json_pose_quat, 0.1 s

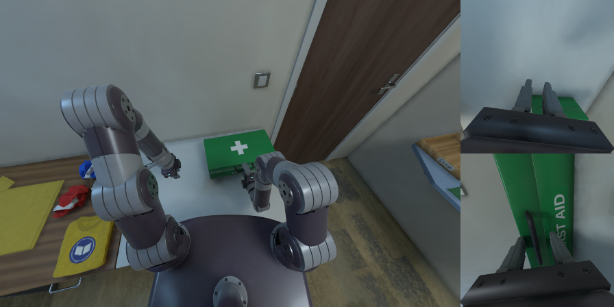R 441 -78 93, 94 27 -23, -22 -5 -97, 50. L 371 263 172, 12 -3 -99, 97 21 11, 24. Base. Head 0 54. Camera 15 1 839, 58 0 -81, 0 -100 0
{"right": {"position": [0.441, -0.078, 0.093], "rotation": [0.500, -0.622, 0.477, -0.369], "gripper": 0.050}, "left": {"position": [0.371, 0.263, 0.172], "rotation": [0.056, 0.629, 0.775, 0.028], "gripper": 0.024}, "base": [0.000, 0.000, 0.000], "head": [0.001, 0.950]}

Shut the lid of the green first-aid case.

{"right": {"position": [0.432, -0.081, 0.095], "rotation": [0.501, -0.622, 0.477, -0.368]}, "head": [-0.001, 0.949]}
